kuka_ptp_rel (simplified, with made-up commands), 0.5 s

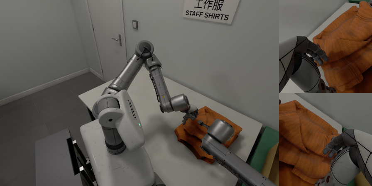R joints 73 59 -66 140 50 -92 92, 553 -122 124, 3 1 -100, 100 4 3, 65, tips 12 11 134, 25 91 135, 6 91 135, -12 92 131. L joints 116 50 -113 138 55 -69 125, 544 58 119, 3 0 -100, -100 -6 -3, 65, tips 12 -10 134, 25 -91 136, 6 -91 135, -12 -92 131. Torso joints 588. Base. Camera -4 -257 792, 40 67 -63, 85 -53 -2

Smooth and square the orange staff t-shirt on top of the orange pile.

R: PTP_REL {A1 -2.94, A2 -1.26, A3 -4.70, A4 1.21, A5 -9.53, A6 0.26, A7 2.45}
R: GRIP(64.8)
L: PTP_REL {A1 -3.30, A2 -3.35, A3 -2.76, A4 1.00, A5 -7.95, A6 -3.75, A7 6.77}
L: GRIP(65.3)
